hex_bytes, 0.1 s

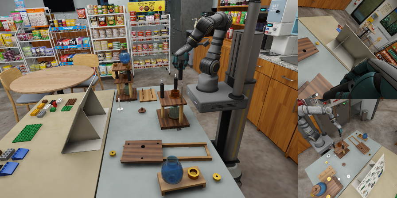R 147 271 856, 0 100 1, -100 0 -5, 14, tips 13 25 104, 18 51 105, 3 53 105. Base. Camera 615, -2 46 89, 100 5 0

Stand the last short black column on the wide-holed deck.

8227EF7FF80E7FA7F7FEC800800800800800800800800800800800800
